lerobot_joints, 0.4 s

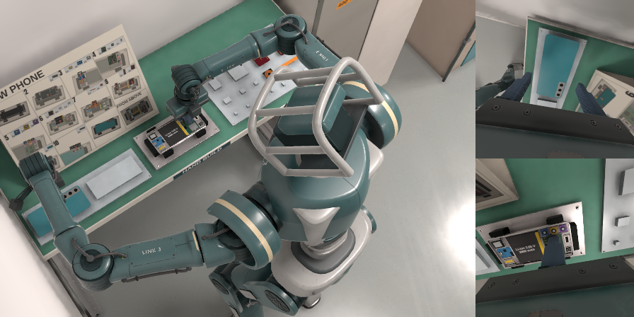R joints 82 14 -93 86 -98 84 -98, 460 -6 38, 0 0 -100, -16 -99 0, 0. L joints 86 61 -91 76 -91 85 -84, 509 432 77, 0 0 -100, 99 -16 0, 88. Torso joints 417. Base. Camera -268 618 1725, 29 -34 -90, -71 -70 4
{"right_j1.pos": 81.6, "right_j2.pos": 13.8, "right_j3.pos": -93.4, "right_j4.pos": 85.8, "right_j5.pos": -97.8, "right_j6.pos": 84.3, "right_j7.pos": -98.3, "right_grip.pos": 0, "left_j1.pos": 85.7, "left_j2.pos": 61.4, "left_j3.pos": -91.2, "left_j4.pos": 76.5, "left_j5.pos": -90.8, "left_j6.pos": 84.7, "left_j7.pos": -83.8, "left_grip.pos": 80, "t1.pos": 416.5, "forward.pos": 0.0, "left.pos": 0.0, "turn_left.pos": 0.0}

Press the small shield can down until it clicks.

{"right_j1.pos": 80.6, "right_j2.pos": 13.4, "right_j3.pos": -94.2, "right_j4.pos": 84.7, "right_j5.pos": -98.5, "right_j6.pos": 83.5, "right_j7.pos": -99.1, "right_grip.pos": 0, "left_j1.pos": 85.7, "left_j2.pos": 61.0, "left_j3.pos": -91.2, "left_j4.pos": 75.9, "left_j5.pos": -90.7, "left_j6.pos": 84.7, "left_j7.pos": -84.0, "left_grip.pos": 80, "t1.pos": 415.9, "forward.pos": 0.0, "left.pos": 0.0, "turn_left.pos": 0.0}
